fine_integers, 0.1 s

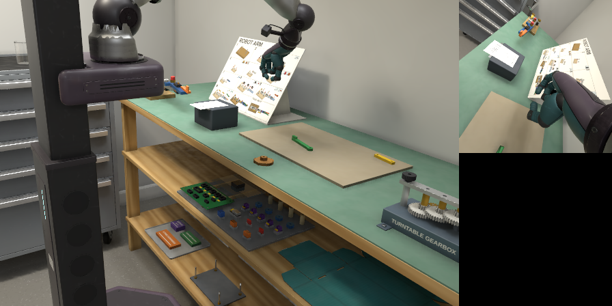R 572 10 1028, 0 0 -100, 11 99 0, 9, tips 18 30 107, 18 65 108, 6 43 74, -10 40 66, -21 39 59. Base. Camera -330 -1048 1301, 54 76 -36, 82 -57 4
57172,1023,102847,1682,31357,9,933,1774,2969,10683,1751,6465,10776,642,4339,7436,-997,3996,6582,-2138,3924,5925,0,0,0

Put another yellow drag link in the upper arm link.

58647,-3191,102827,4445,31094,-3,975,1783,2970,10683,1734,6448,10766,639,4350,7459,-1003,3978,6625,-2070,3920,5860,-1,-11,-1
